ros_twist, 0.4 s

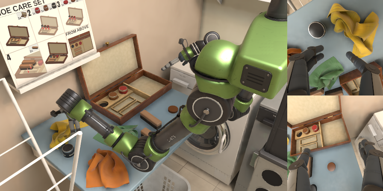R 528 -240 1102, 64 0 -77, -13 -98 -11, 126, tips 0 -75 146, 12 74 147, -12 74 147. L 657 319 977, 9 -6 -99, 84 -52 11, 57, tips 0 37 146, 12 -37 147, -12 -37 147. Base. Camera -179 808 1815, 53 -61 -59, -75 -66 -1

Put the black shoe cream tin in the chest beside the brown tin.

right_twist: {linear: {x: 0.000, y: 0.000, z: 0.000}, angular: {x: 0.00, y: 0.00, z: 0.00}}
right_gripper: {position: 0.126}
right_thumb: {thumb_x: 0.000, thumb_y: 0.000, thumb_z: 0.000}
right_index: {index_x: 0.000, index_y: 0.000, index_z: 0.000}
right_middle: {middle_x: 0.000, middle_y: 0.000, middle_z: 0.000}
left_twist: {linear: {x: -0.038, y: 0.114, z: -0.029}, angular: {x: 0.00, y: 0.00, z: 0.00}}
left_gripper: {position: 0.056}
left_thumb: {thumb_x: 0.000, thumb_y: 0.000, thumb_z: 0.000}
left_index: {index_x: 0.000, index_y: 0.000, index_z: 0.000}
left_middle: {middle_x: 0.000, middle_y: 0.000, middle_z: 0.000}
cmd_vel: {linear: {x: 0.000, y: 0.000}, angular: {z: 0.000}}
